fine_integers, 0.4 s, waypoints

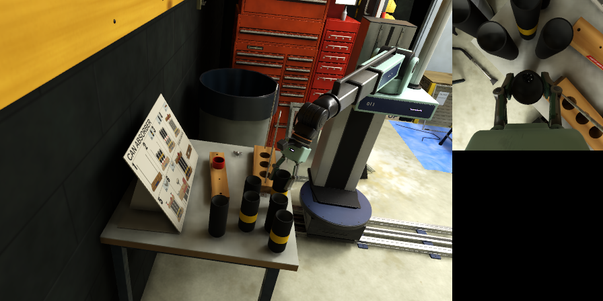R 724 -484 126, 34 -27 -90, -64 -77 -1, 51. Camera 1521 -625 731, -84 -5 -54, -12 99 9
72383,-48447,12634,27558,-10058,6293,5068

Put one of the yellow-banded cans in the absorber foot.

64027,-45705,17517,24172,-16673,4213,4089
